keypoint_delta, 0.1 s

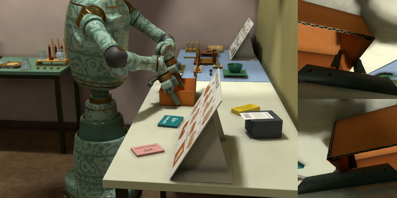R 126 588 1859, 45 89 -7, 15 0 99, 9. L 164 563 2092, 45 90 1, 14 -8 99, 33. Base. Camera 610, -1 29 96, 100 2 0

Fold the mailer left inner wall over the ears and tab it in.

R499501500505497509503497491 L496518499508494502509497511 B500500500
